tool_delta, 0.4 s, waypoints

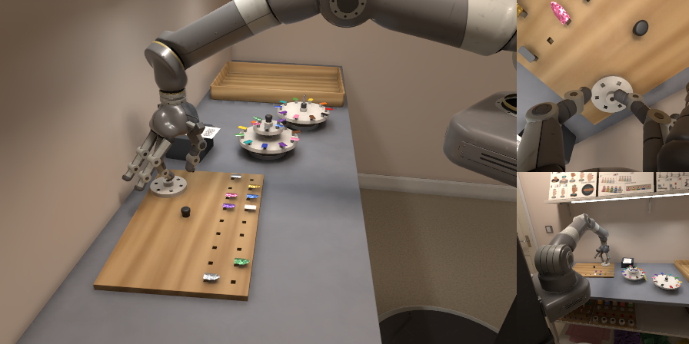R -187 503 883, 0 100 0, -74 0 -68, 36, tips 0 -31 176, 30 124 157, 0 28 178, -30 123 158. Base. Camera 580, 1 50 87, 100 -2 0

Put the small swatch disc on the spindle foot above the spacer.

R474522499500499455500t500501500i500500500m500500500r500502499 B500500500
